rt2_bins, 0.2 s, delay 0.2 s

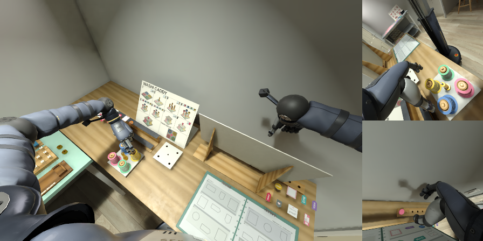R 544 -301 323, 0 0 -100, 64 -77 0, 53, tips 15 12 124, 24 81 126, 6 80 126, -10 40 66, -21 39 60. L 438 379 154, 0 1 -100, 59 81 1, 96, tips 15 11 123, 24 -106 124, 7 -106 125, -10 -40 66, -22 -39 60. Base. Head 12 50. Camera 125 16 798, 63 13 -77, 21 -98 0

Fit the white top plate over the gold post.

0 128 128 128 128 128 128 113 128 128 128 128 128 128 128 128 128 128 128 128 128 128 128 136 90 126 129 129 137 0 128 128 128 128 128 128 128 128 128 128 128 128 128 128 128 128 128 128 128 128
